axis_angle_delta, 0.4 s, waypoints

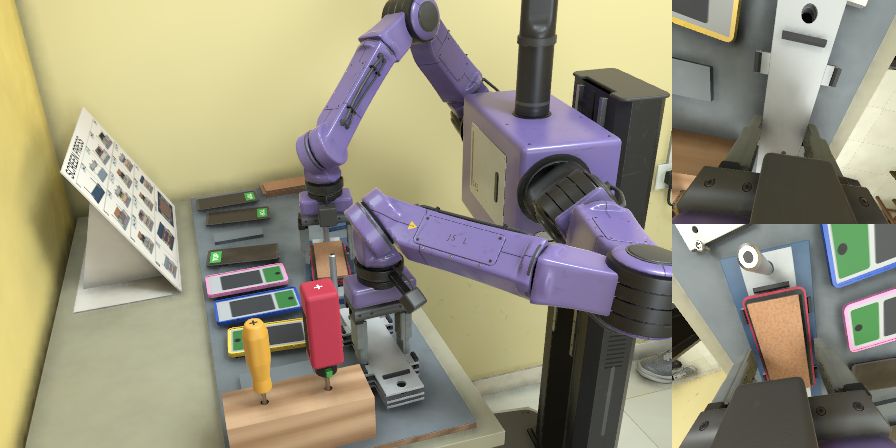R 439 24 55, 0 0 -100, 100 -3 0, 76. L 392 330 55, 0 0 -100, -98 -18 0, 55. Base. Camera 514 1119 662, -7 -89 -45, -99 11 -6

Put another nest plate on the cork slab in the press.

right position: 2.7 -4.3 7.3; rotation: 0.00 0.00 1.00 14.3
left position: 0.5 -3.5 6.8; rotation: -0.10 -0.04 -0.99 1.2; gripper: 4.9
base: 0.0 0.0 0.0
